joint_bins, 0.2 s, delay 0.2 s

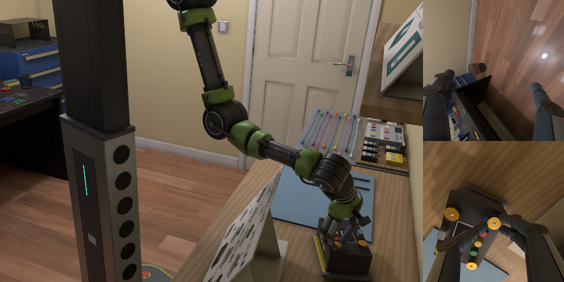R joints 92 17 73 38 -77 106, 125 -737 955, -1 0 -100, -92 38 1, 19, tips 0 -19 145, 12 18 146, -12 17 146. L joints 81 -1 88 0 -83 -46, 216 647 918, 54 41 -74, -62 -40 -67, 126, tips 0 75 145, 12 -74 147, -12 -74 147. Torso joints 822. Base. Camera -751 -1027 1620, 69 59 -41, 66 -75 3

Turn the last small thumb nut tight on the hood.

123 146 99 106 91 58 52 128 127 128 128 129 128 128 129 128 128 128 128 128 128 128 255 128 128 128 128 128 128 128 128 128 128 128 128 128
